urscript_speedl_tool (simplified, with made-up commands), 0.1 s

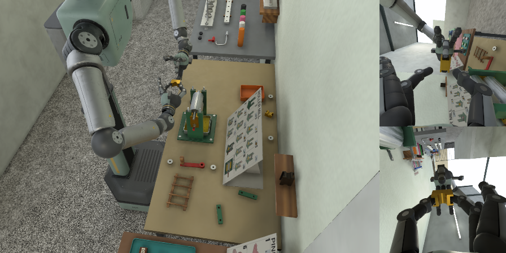R -113 948 1008, 15 0 99, -99 -2 15, 23, tips 0 -21 144, 23 78 145, 0 19 146, -23 77 145. L -104 943 1068, -16 -1 -99, 0 100 -1, 40, tips 0 30 145, 23 -101 131, 0 -28 147, -23 -95 135. Base. Camera 1277, -4 78 62, 100 5 0

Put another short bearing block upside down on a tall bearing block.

right: speedl(in_tool([0.000, 0.000, 0.000, 0.00, 0.00, 0.00]), a=5)
right: rq_move(238)
right: set_thumb([0.000, 0.000, 0.000])
right: set_index([0.000, 0.000, 0.000])
right: set_middle([0.000, 0.000, 0.000])
right: set_ring([0.000, 0.000, 0.000])
left: speedl(in_tool([0.000, 0.019, 0.059, 0.00, 0.04, -0.05]), a=5)
left: rq_move(174)
left: set_thumb([0.000, 0.000, 0.000])
left: set_index([0.000, 0.000, 0.000])
left: set_middle([0.000, 0.000, 0.000])
left: set_ring([0.000, 0.000, 0.000])
set_base([0.000, 0.000, 0.00])
